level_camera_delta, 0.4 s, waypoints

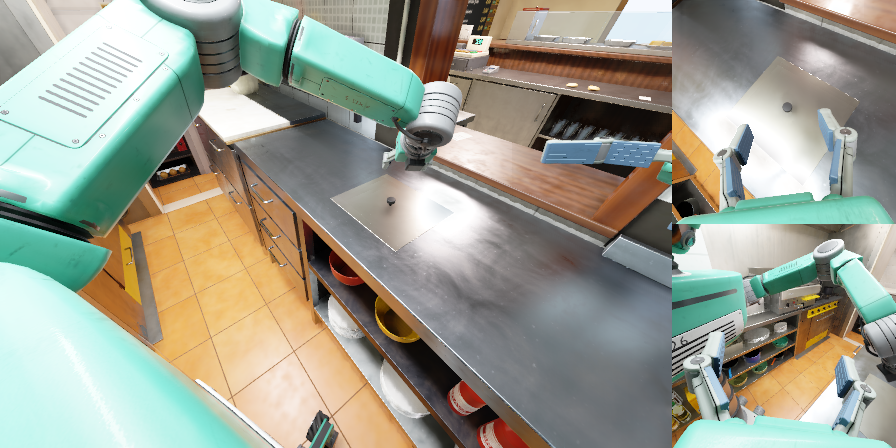R 220 106 178, -99 15 8, 11 16 98, 116. L 169 287 536, 8 74 67, 99 -1 -11, 78. Base. Head 30 42. Camera 1381, 0 67 74, 100 0 0

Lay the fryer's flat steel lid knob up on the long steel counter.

R500500501500500500500 L499494498500500501503 B500500500
